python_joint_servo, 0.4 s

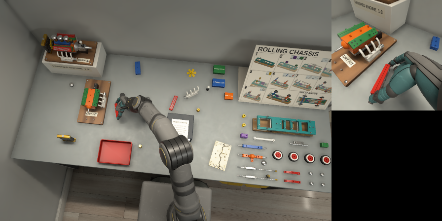R joints -17 46 16 89 40 22 -10, 479 350 45, -41 49 -77, 91 29 -29, 52, tips 12 -4 105, 13 82 105, 5 38 53. Torso joints 520. Base. Camera 139 89 1153, 31 3 -95, 11 -99 0
arm.servo_j([-0.288, 0.797, 0.271, 1.560, 0.700, 0.391, -0.177])
arm.gripper.move(0.052)
arm.move_thumb(0.012, -0.004, 0.105)
arm.move_index(0.013, 0.082, 0.105)
arm.move_middle(0.005, 0.038, 0.053)
torso.move(0.520)
base.move(0.000, 0.000, 0.000)

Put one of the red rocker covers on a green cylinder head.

arm.servo_j([-0.650, 0.780, -0.143, 1.422, 0.362, 0.631, 0.211])
arm.gripper.move(0.036)
arm.move_thumb(0.014, 0.014, 0.106)
arm.move_index(0.014, 0.064, 0.107)
